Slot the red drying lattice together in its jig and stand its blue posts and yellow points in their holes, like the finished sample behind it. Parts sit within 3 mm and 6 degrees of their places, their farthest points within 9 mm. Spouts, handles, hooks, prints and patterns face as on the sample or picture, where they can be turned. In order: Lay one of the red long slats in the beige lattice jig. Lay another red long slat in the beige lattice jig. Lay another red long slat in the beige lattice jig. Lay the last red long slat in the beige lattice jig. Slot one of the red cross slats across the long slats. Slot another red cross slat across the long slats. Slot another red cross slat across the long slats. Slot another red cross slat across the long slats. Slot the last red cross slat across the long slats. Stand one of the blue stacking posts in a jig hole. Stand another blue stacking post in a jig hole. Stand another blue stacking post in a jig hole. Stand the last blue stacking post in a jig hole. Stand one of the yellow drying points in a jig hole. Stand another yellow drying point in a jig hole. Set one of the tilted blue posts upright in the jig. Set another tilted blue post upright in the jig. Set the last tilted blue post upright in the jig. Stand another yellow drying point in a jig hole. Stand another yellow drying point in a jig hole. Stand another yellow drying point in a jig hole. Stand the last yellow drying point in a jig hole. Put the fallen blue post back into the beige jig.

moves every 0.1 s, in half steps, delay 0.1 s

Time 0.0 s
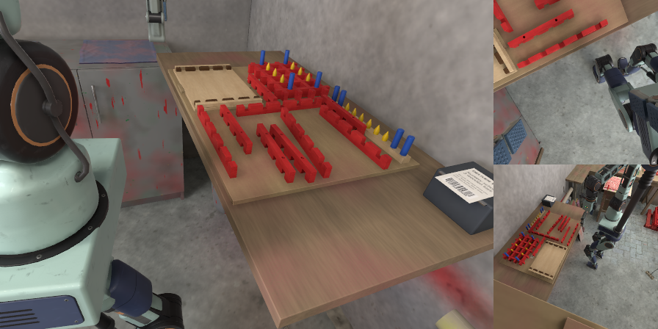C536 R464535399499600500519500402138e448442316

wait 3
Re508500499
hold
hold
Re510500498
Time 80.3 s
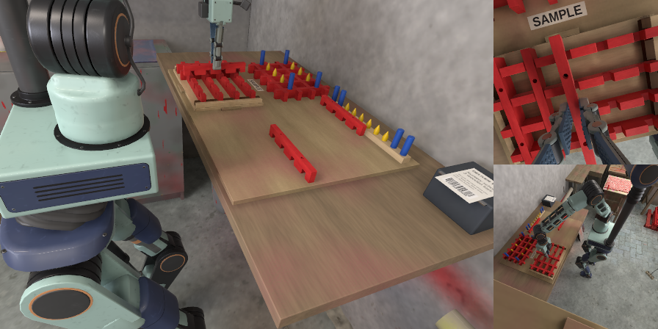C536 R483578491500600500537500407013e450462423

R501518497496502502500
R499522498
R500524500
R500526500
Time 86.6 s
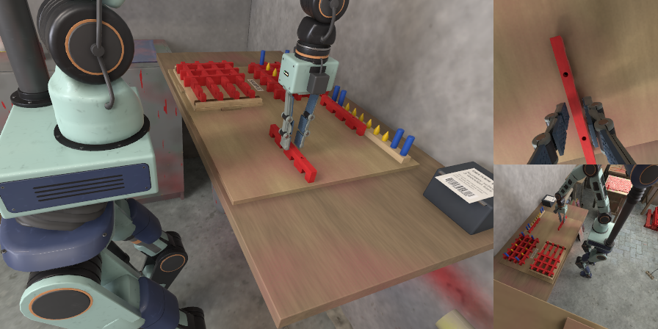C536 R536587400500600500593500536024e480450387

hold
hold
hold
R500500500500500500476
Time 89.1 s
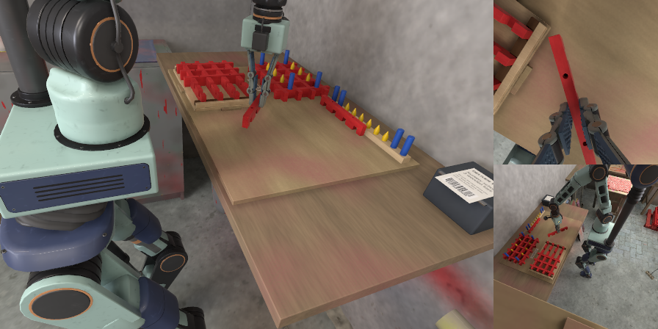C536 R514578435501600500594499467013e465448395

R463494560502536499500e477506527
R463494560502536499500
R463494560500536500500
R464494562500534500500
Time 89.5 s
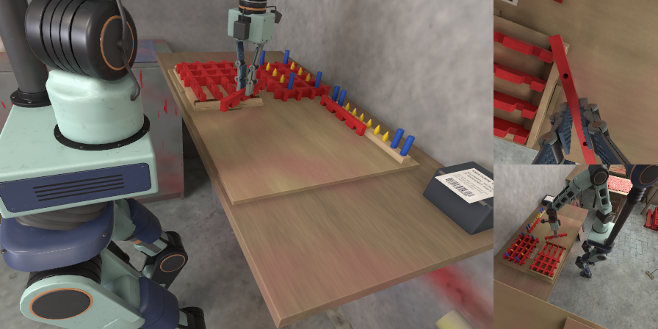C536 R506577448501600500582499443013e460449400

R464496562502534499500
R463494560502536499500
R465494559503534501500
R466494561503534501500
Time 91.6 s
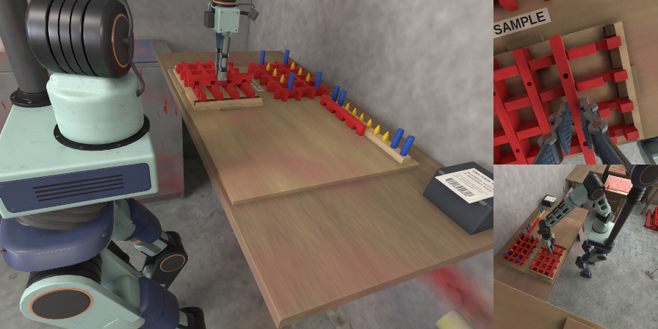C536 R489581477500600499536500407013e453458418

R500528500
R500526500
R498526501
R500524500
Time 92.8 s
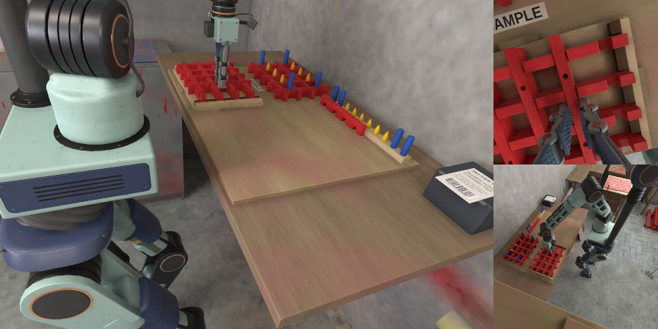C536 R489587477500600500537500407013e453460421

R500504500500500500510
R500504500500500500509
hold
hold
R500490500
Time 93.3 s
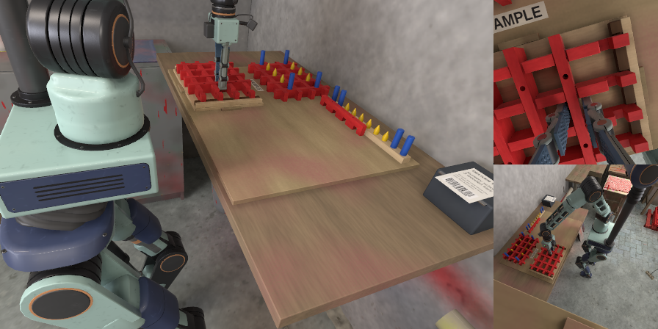C536 R489587477500600500537500407022e453460421

R500476500e490492491
R503456501500502500500
R509438500500506500500
R526440500500514500500
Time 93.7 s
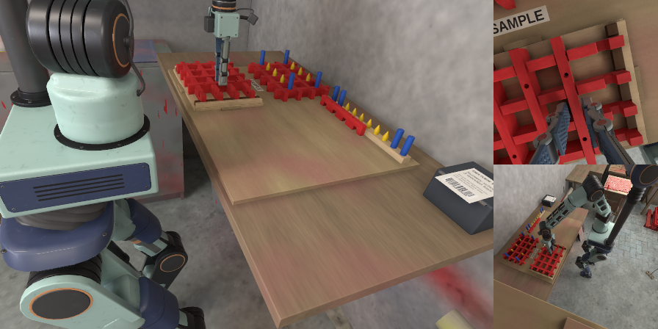C536 R489582477500600500536500407022e452458419

R548456501500526500500
R560478502498534501500
R564492501498536501500
R562498501500534500500
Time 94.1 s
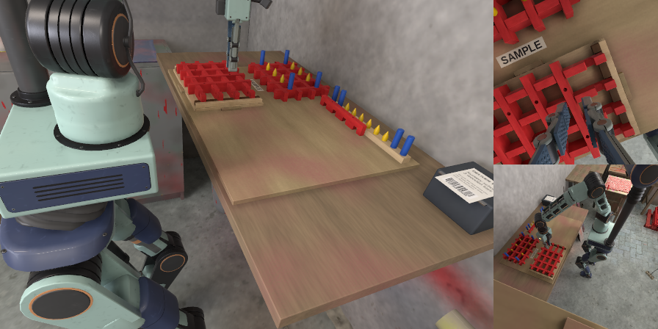C536 R498572478500600500519500402022e454457417

R564500501501534497500
R564500501501536497500
R563498503500536500500
R564498501500534500500
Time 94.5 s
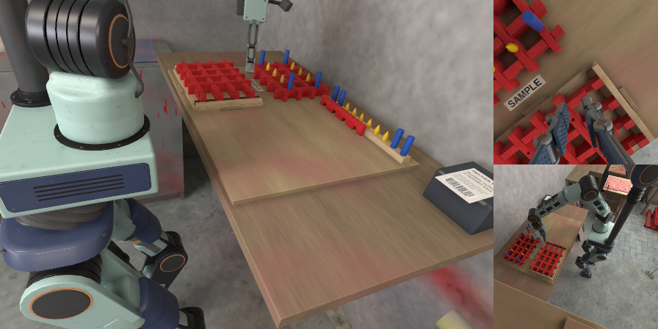C536 R512572478500600500493500400022e459461421

R562500501502534499500
R562500501501536497500
R563500503501536497500
R563500503502534499500
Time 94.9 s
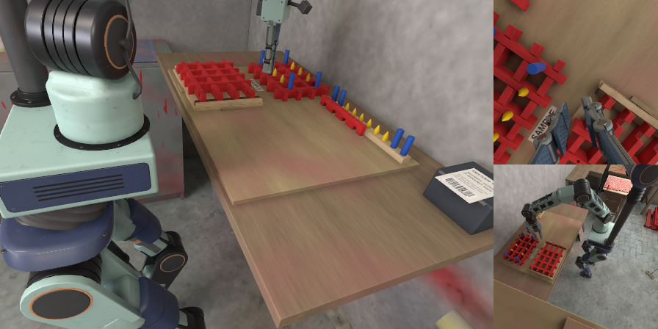C536 R525571478500600500466500406022e465466426

R562498501502534499500e529532522
R561498500500534500500
R562500501499536498500
R564500502501536497500
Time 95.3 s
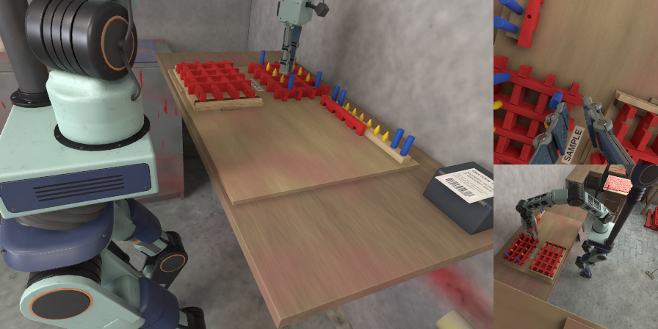C536 R539571479500600500443500418022e472473430

R564500501501534497500
R562498501502534499500
R560500502500534500500
R562504501500534500500
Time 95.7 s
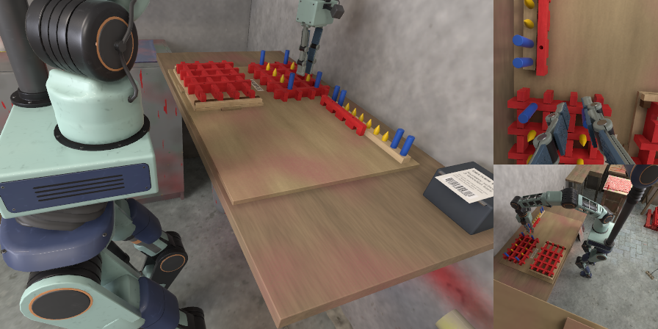C536 R553571479500600500423500436022e481481433

R563510503501536497500
R555524502501532497500
R538544501502522499500
R524550500502512499500
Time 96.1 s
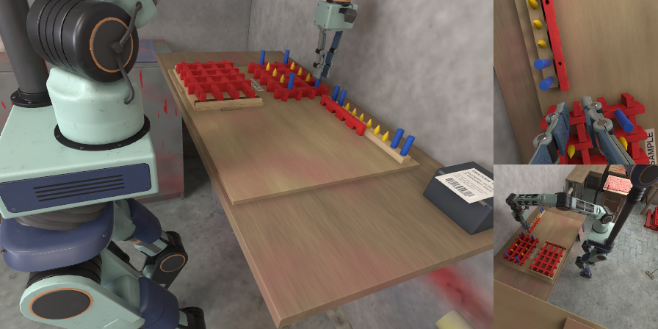C536 R566573480501600499409500458022e492492434

R509538500
R500524500
R500514500
R501506502
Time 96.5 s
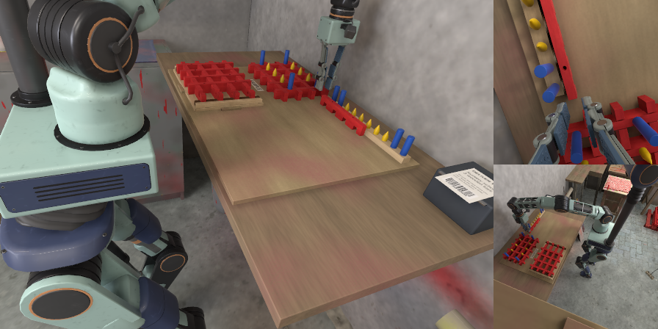C536 R569582480501600500407501463022e495497435

hold
hold
hold
R505508496
R508516492500502500500
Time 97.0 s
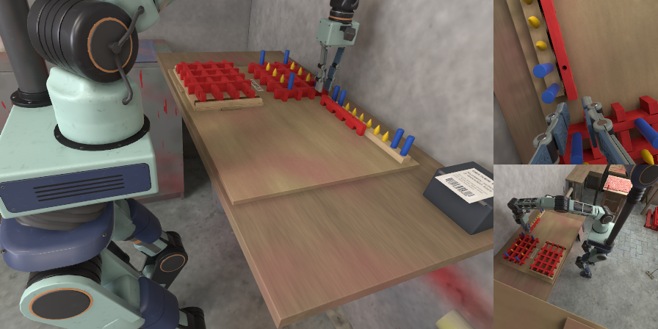C536 R569583480501600500407501463022e495497435

R506522493
R501522497
R500520500
R500514500
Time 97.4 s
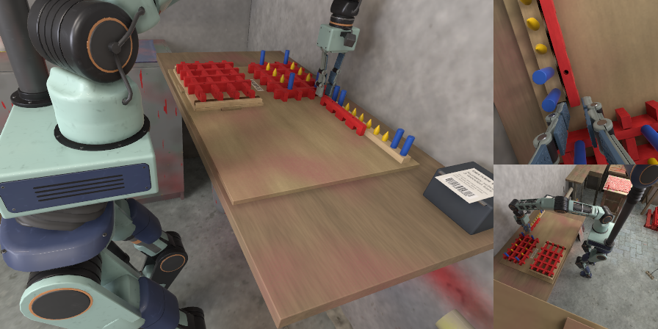C536 R570587479501600500407501463022e496498435

R500506500
hold
hold
R500500500500500500478
hold
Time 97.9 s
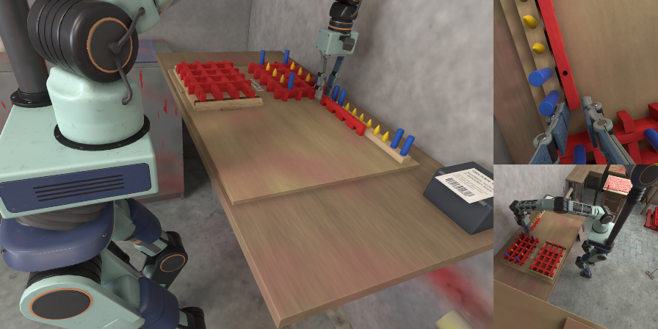C536 R570589479501600500407501463022e496499435

hold
hold
hold
hold
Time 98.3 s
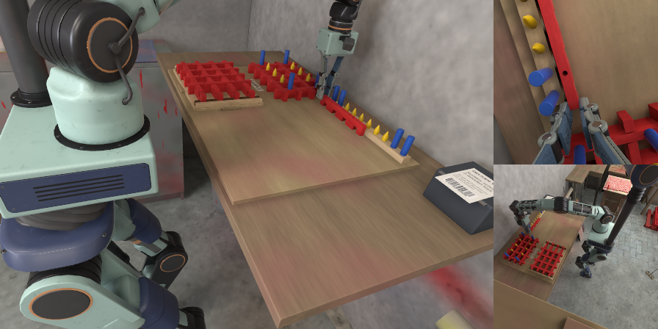C536 R570589479501600500407501463013e496499435

R497500499
R491500495
R482498493
R474498492
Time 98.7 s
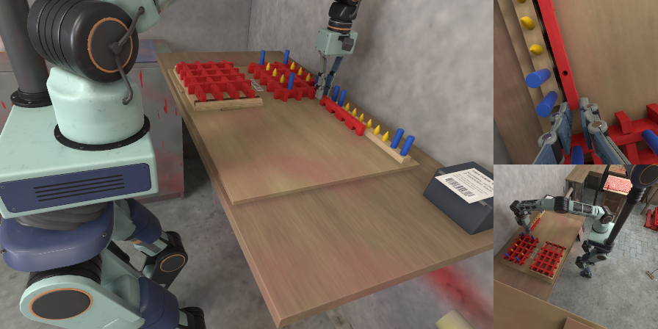C536 R569589478501600500407501463013e495498435

R477500493
R479502492
R487500495
R494500496
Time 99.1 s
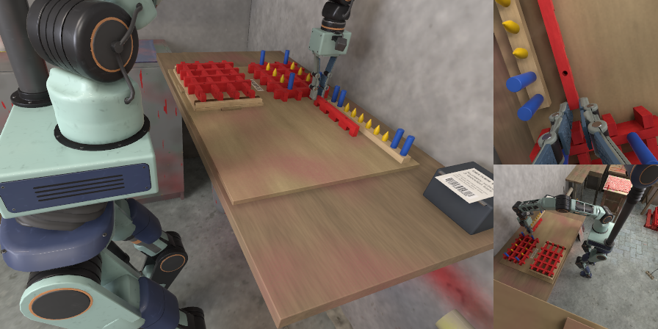C536 R564589476501600500407501463013e490493436

R499500498
hold
hold
R500500500500500500511
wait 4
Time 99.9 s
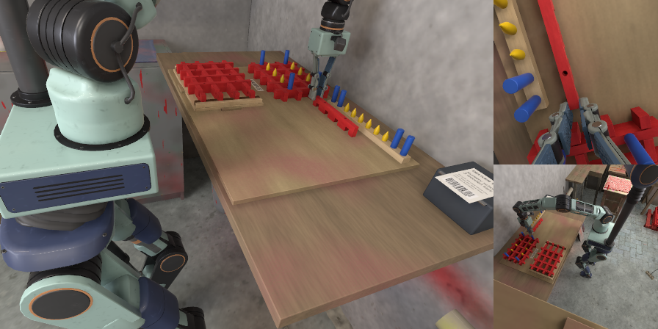C536 R563589476501600500407501463013e490492436

hold
hold
hold
R500492500
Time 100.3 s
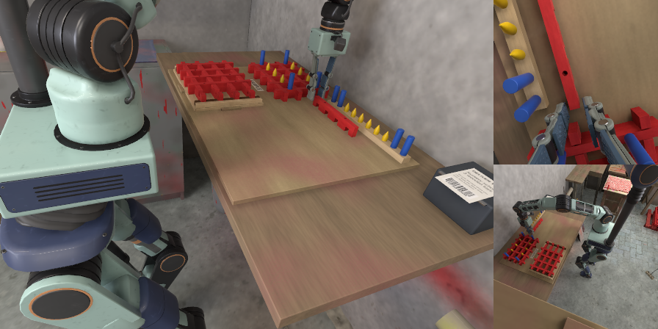C536 R563589476501600500407501463024e490492436

R500474500e494494501
R502454495
R506438484
R516450458
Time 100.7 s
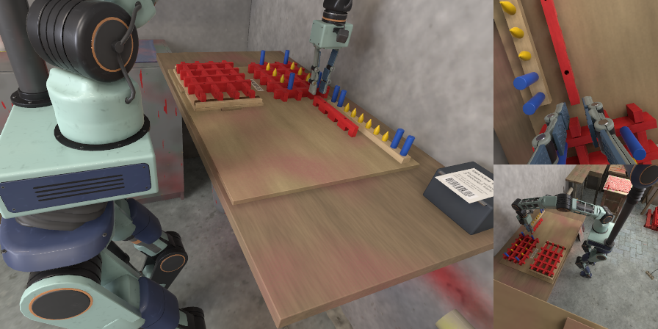C536 R564582475501600500407501463024e489491435

R531486425
R535516415
R531524421
R522520440
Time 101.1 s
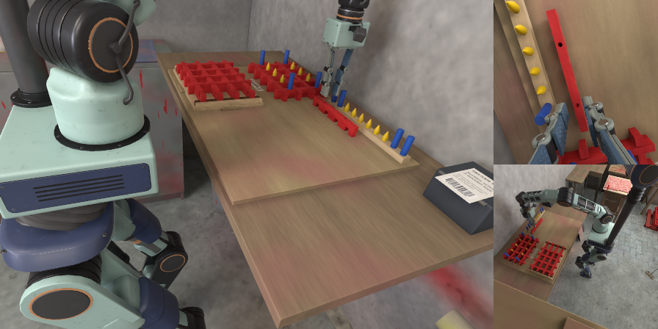C536 R570580460501600500407501463024e491485430

R515514460498500501500
R510510478
R503508492
hold
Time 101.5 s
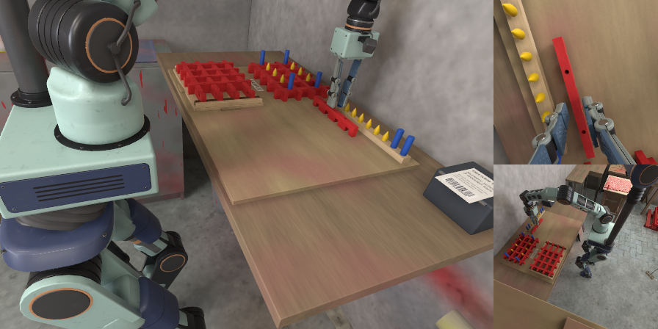C536 R573582452500600500407500463024e494484427

R500502500
hold
hold
hold
R500508500
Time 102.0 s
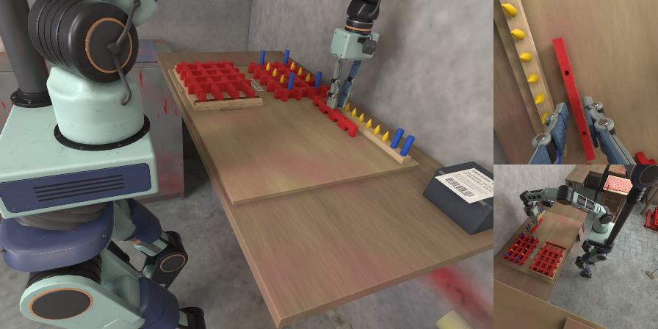C536 R573583452500600500407500463024e494484427

R501516502
R501524502
R501526502
R500522500
